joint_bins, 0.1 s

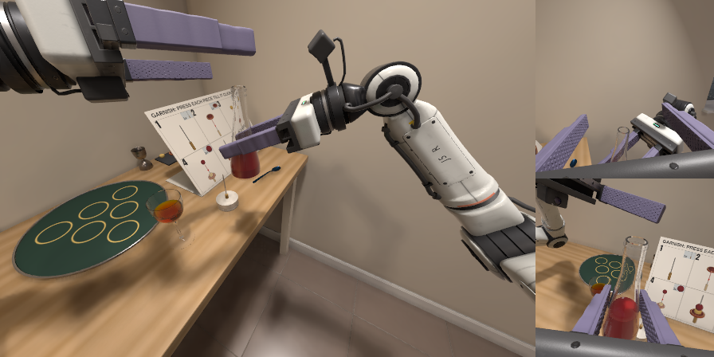R joints 71 23 -44 104 -92 66 -7, 479 85 261, 19 89 -42, 98 -21 0, 48. L joints 67 51 -22 129 78 -57 -140, 461 86 402, 64 -77 -7, -73 -63 28, 128. Torso joints 235. Base. Head 3 37. Camera 159 4 418, 80 4 -60, 4 -100 0

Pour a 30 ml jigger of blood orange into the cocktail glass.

128 128 128 128 128 128 128 75 128 128 128 128 128 128 128 255 128 134 128 125 128 128
